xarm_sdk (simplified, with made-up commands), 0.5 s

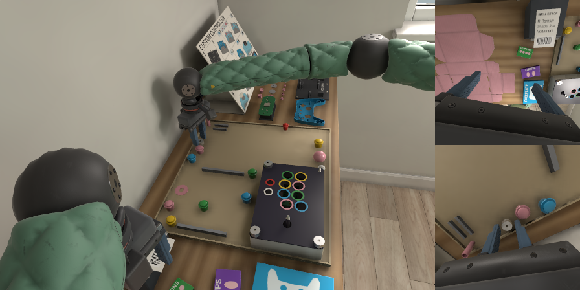R 1028 -119 830, 0 0 -100, 3 100 0, 31. L 742 394 1043, 0 0 -100, 0 -100 0, 110. Base. Camera 514 461 1447, 46 -61 -65, -84 -52 -11
right.set_servo_cartesian([1028.0, -119.4, 829.8, -179.8, 0.2, 178.1])
right.set_gripper_position(237)
left.set_servo_cartesian([741.7, 393.7, 1042.8, 180.0, 0.1, 0.0])
left.set_gripper_position(850)
base.move(0.0, 0.0, 0.0)

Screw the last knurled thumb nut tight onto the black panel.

right.set_servo_cartesian([1028.4, -120.4, 821.3, -179.9, 0.2, 178.1])
left.set_servo_cartesian([741.6, 393.7, 1043.0, 180.0, 0.0, 0.0])
base.move(0.1, 0.0, 0.0)
